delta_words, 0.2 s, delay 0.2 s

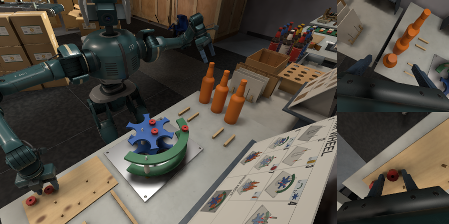R -448 701 330, -1 100 0, 93 0 37, 48. L 252 421 983, 45 85 -27, -51 0 -86, 110. Base. Camera 724, 2 65 76, 100 -3 0

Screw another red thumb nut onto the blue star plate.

R down 6 tipaway 0 L right 0
